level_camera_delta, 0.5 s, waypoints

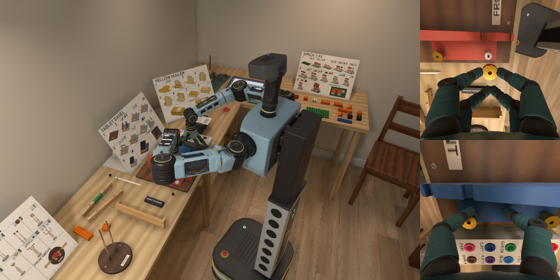R -94 1163 1355, 0 100 0, -94 0 34, 44, tips 20 -32 131, 19 28 131, -19 92 115, -19 -92 115. L -160 1071 1063, 1 100 0, 94 -1 -35, 19, tips 19 17 130, 19 -18 130, -19 -3 131, -19 6 131. Base. Camera 1212, 1 64 77, 100 -1 0

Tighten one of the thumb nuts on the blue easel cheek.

R513500530500500501496t499503500i500499500m500500500r500500499 L500500501500500500485t500472485i496540473m500539464r500461466 B500500500
